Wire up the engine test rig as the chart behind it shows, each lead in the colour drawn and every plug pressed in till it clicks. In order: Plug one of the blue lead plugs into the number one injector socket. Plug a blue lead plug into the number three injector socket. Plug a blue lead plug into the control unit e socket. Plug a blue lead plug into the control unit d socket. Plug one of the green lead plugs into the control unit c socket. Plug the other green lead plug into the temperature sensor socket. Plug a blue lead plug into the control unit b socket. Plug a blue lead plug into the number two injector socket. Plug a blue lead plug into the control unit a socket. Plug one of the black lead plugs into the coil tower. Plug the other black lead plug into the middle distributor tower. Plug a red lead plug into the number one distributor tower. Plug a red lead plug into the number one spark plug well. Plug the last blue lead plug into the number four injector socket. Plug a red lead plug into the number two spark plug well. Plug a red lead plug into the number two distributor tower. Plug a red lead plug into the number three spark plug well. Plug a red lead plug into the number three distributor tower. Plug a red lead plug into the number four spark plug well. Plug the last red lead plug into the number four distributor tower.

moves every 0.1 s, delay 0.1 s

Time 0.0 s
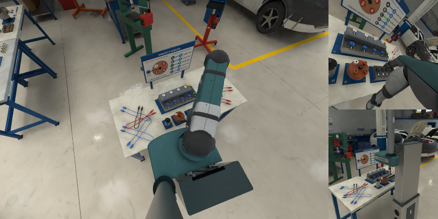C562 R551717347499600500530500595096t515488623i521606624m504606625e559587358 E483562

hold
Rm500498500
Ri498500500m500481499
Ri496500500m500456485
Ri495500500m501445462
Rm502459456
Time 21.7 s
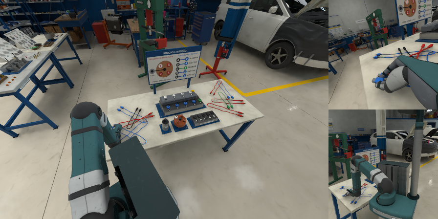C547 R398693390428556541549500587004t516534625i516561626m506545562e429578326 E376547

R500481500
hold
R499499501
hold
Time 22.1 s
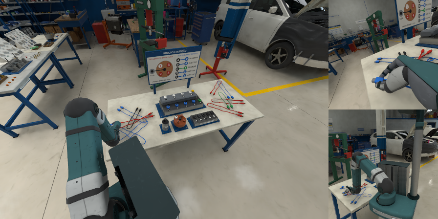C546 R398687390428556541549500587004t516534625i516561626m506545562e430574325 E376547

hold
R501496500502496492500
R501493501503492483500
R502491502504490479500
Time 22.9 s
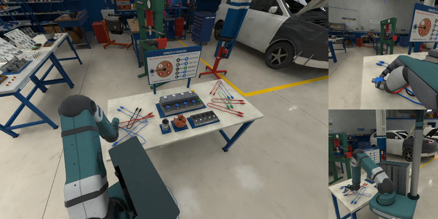C547 R400683391443575534531481593004t516534625i516561626m506545562e431567321 E376547

R501491501504488480500
R500491502504488480500
R500492501504489482500t502515495
R500495501502493488500
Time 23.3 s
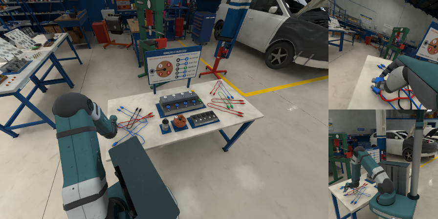C547 R401680391461587531507470595004t516534625i516561626m506545562e432562317 E376547

hold
hold
R500500500500500500500
hold
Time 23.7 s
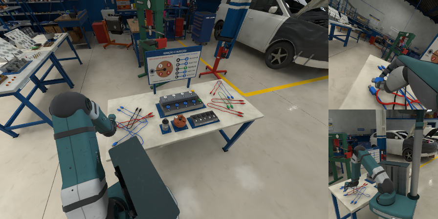C547 R401679391469590530498468595004t516533625i516561626m506545562e433561316 E376547

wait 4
B500500497
B501500487
B502500474
B503500461
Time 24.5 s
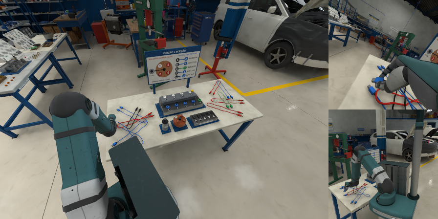C547 R401679391469590530498468595004t516533625i516561626m506545562e433561316 E376547

R501500500 B504500449
B505500439
Rt502516495i501485495 B506500431
R500499500 B506500425
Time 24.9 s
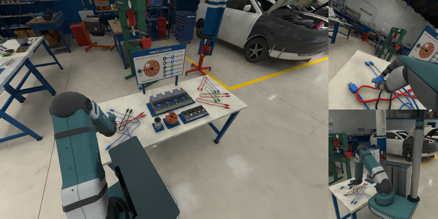C547 R402679391469590530498468595004t516533625i516561626m506545562e434561317 E376547

B506500420
B506500418
R501500500 B506499419
B506500422
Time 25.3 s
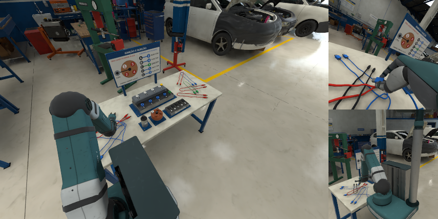C547 R402679391469590530498468595004t517534625i515561626m506545562e433561316 E376547

B506500427
R500500500 B505500434
B504500443
B504500454
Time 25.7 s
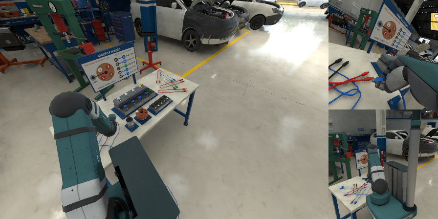C546 R402679391469590530498468595004t517533625i515561626m506545562e434561317 E376547

R500500500 B503500467
B502500480
R499500500
hold
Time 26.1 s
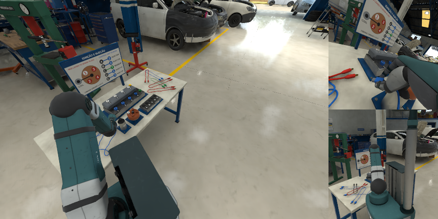C547 R402679391469590530498468595004t517533625i515561626m506545562e433561316 E376547

hold
hold
hold
hold
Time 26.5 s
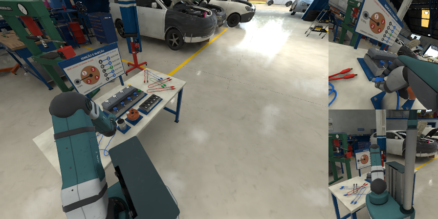C547 R401679391469590530498468595004t517533625i515561626m506545562e433561316 E376547

hold
R497497512502495492500
R493494524503489484500
R492492530504486480500t500517494i503484494
R492492530504486480500t500520493i503481493
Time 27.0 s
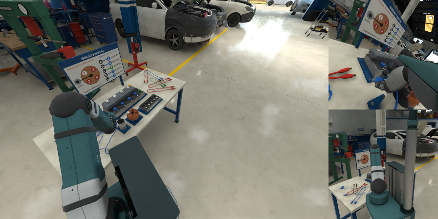C546 R400678396476592530488466593004t517533625i515561626m506545562e432561317 E376547

R493492530504486480500t501522492i504478492
R493492530504486480500t501525490i504476490
R493492530505486480500t501527489i505473488
R492492530505485480500t502529488i502471486
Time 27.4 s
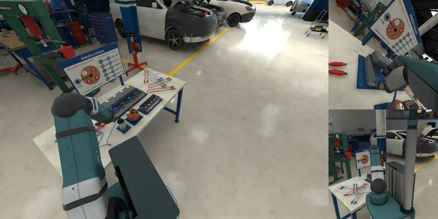C547 R398675410500594533457470585003t516534625i523560626m506545562e431564319 E376547

R492493529504485481500t506528488i497471486
R492493529504485481500t510529488i503471486
R493495529504485481500i505472487
R493495529505485482500
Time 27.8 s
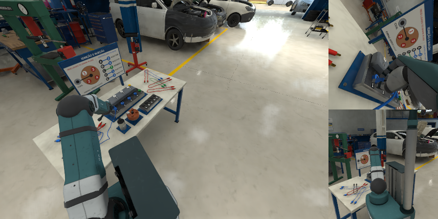C547 R396672421516591539436479574004t515534625i516560626m506545562e430568321 E376547

R493498525504487484500
R494501520503489487500t500529487
R497502512502493492500
Rt498526489i505475489
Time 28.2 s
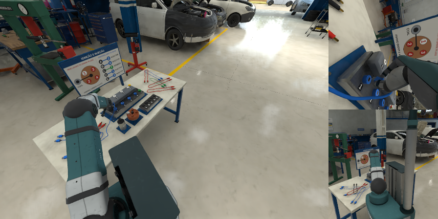C547 R394671433529583549419494558003t521534625i515560626m506545562e428577325 E376547

R500499500t496518493i503482493
Rt496514495i503485495
hold
hold
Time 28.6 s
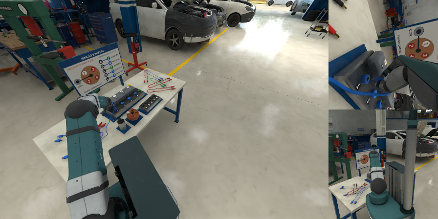C546 R394671433529582549418495557004t519534625i515561626m506545562e428577325 E376547

Ri502485495
hold
hold
hold
